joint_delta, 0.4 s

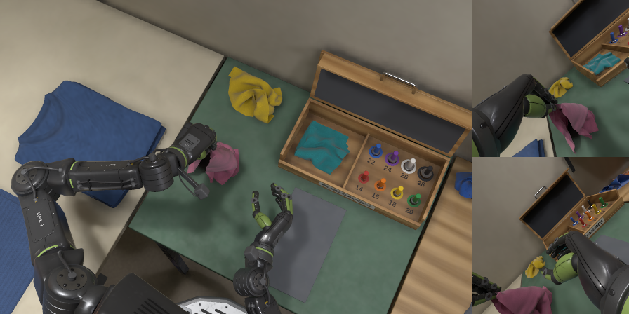R joints 3 13 -46 121 -46 -52 136, 459 4 1000, 69 70 -18, 72 -70 1, 31, tips 15 24 124, 21 70 125, 4 70 126, -13 70 121, -28 73 109. L joints 53 53 -57 128 28 -75 59, 497 173 1028, 29 -3 -96, -95 13 -29, 0, tips 13 -40 125, 22 -49 125, 3 -50 125, -13 -47 122, -28 -49 109. Torso joints 473. Base. Camera 84 -174 2371, 29 19 -94, 45 -89 -4

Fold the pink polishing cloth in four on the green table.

Rt500500501i500500500m500500500r500500500l500501500 L539478523499503461500500t507461479i497522489m501510495r500500500l500499500
